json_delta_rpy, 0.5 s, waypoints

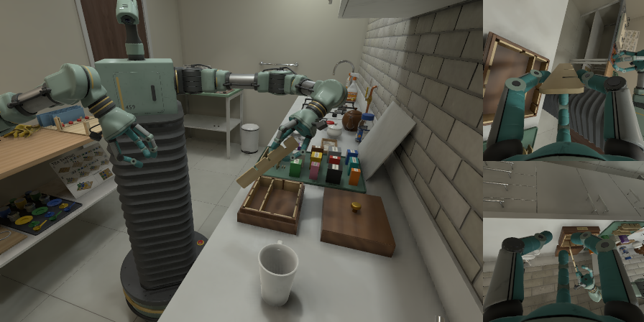R 468 30 235, 7 51 -86, -58 72 38, 32, tips 0 -29 147, 19 11 147, -19 11 147. L 529 412 236, 16 -75 -64, 34 -57 75, 40, tips 0 30 147, 24 -16 147, -22 -12 146. Base. Camera 1149 115 533, -86 25 -44, 27 96 1

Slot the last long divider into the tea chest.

{"right": {"position": {"x": 12.5, "y": 57.0, "z": -18.1}, "rotation": {"roll": 10.3, "pitch": -10.8, "yaw": 9.2}, "grip": 0.00, "thumb": {"thumb_x": 0.0, "thumb_y": 21.3, "thumb_z": -7.7}, "index": {"index_x": -21.9, "index_y": -12.6, "index_z": -11.9}, "middle": {"middle_x": 21.9, "middle_y": -12.6, "middle_z": -11.9}}, "left": {"position": {"x": 0.0, "y": -0.1, "z": -0.2}, "grip": 0.26, "thumb": {"thumb_x": 0.0, "thumb_y": -2.9, "thumb_z": -0.7}, "index": {"index_x": -2.8, "index_y": 3.8, "index_z": -1.1}, "middle": {"middle_x": 0.3, "middle_y": 0.2, "middle_z": -0.4}}}
